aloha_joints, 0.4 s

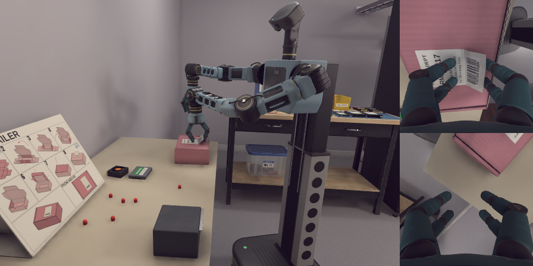R joints 80 68 -76 111 88 -95 20, 444 -300 202, 0 0 -100, 93 38 0, 46, tips 18 -31 131, 19 31 131, -19 31 131, -19 -31 131. L joints 58 -13 -63 59 49 -102 47, 452 -103 90, -8 1 -100, -97 24 8, 40, tips 18 32 130, 19 -24 130, -19 -23 130, -19 34 130. Torso joints 772. Base. Camera 736 1171 464, -22 -94 -25, -98 22 3
[1.013, -0.230, -1.093, 1.026, 0.847, -1.777, 0.825, 0.36, 0.018, 0.032, 0.130, 0.019, -0.024, 0.130, -0.019, -0.023, 0.130, -0.019, 0.034, 0.130, 1.401, 1.188, -1.334, 1.935, 1.537, -1.666, 0.351, 0.41, 0.018, -0.031, 0.131, 0.019, 0.031, 0.131, -0.019, 0.031, 0.131, -0.019, -0.031, 0.131, 0.772, 0.000, 0.000, 0.000]

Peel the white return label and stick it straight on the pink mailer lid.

[1.004, -0.220, -1.101, 1.045, 0.866, -1.789, 0.837, 0.53, 0.018, 0.036, 0.131, 0.019, -0.039, 0.132, -0.019, -0.040, 0.131, -0.019, 0.035, 0.131, 1.401, 1.185, -1.334, 1.929, 1.538, -1.666, 0.347, 0.41, 0.018, -0.031, 0.131, 0.019, 0.031, 0.132, -0.019, 0.031, 0.131, -0.019, -0.031, 0.131, 0.772, 0.000, 0.000, 0.000]
